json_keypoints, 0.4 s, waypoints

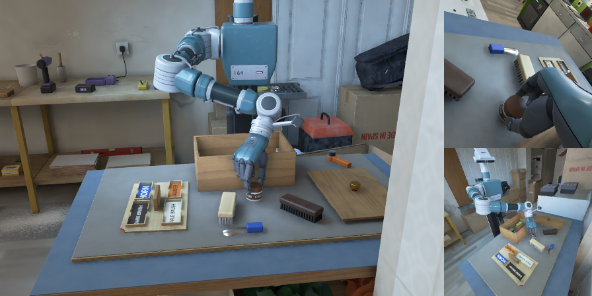R 625 19 49, 10 4 -99, 80 -60 6, 22, tips 15 20 124, 15 71 125, 7 43 69, -10 40 61, -21 39 56. Base. Camera 1640 -23 557, -93 -4 -36, -3 100 -2
{"arm": {"points": [613.0, 15.0, 168.1, 608.2, 31.9, 47.6, 641.8, 6.7, 50.0], "thumb": [15.1, 19.9, 124.4], "index": [14.8, 70.6, 125.2], "middle": [6.7, 43.3, 68.9], "ring": [-9.6, 40.5, 60.8], "little": [-20.7, 39.2, 55.5]}, "base": [0.0, 0.0, 0.000]}

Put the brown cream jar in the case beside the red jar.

{"arm": {"points": [613.7, 14.3, 172.1, 614.0, 27.5, 52.1, 636.0, 11.2, 53.5], "thumb": [16.1, 36.4, 120.9], "index": [17.1, 53.3, 121.1], "middle": [6.7, 43.3, 64.6], "ring": [-9.6, 41.5, 57.0], "little": [-20.8, 39.7, 52.8]}}
